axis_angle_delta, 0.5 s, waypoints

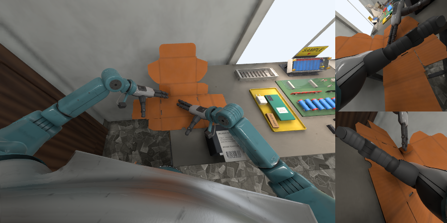R 435 -60 770, 3 4 -100, 62 78 5, 96, tips 122 1 32, 28 151 87, 5 163 87. L 457 176 814, 1 0 -100, -56 83 -1, 96, tips 122 -2 32, 27 -145 96, 4 -154 102. Base. Camera 150 13 1303, 50 10 -86, 20 -98 0

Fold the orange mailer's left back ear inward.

right position: -0.2 0.0 -0.7; rotation: -0.75 0.65 0.13 3.3; thumb: 0.0 0.0 0.0; index: -0.2 -0.3 0.5; middle: 0.1 -0.3 0.5
left position: -0.4 3.7 0.1; rotation: 0.02 0.03 -1.00 12.0; thumb: 0.0 0.1 -0.1; index: 0.0 0.2 0.1; middle: 0.2 -0.1 -0.1
base: 0.0 0.0 0.0
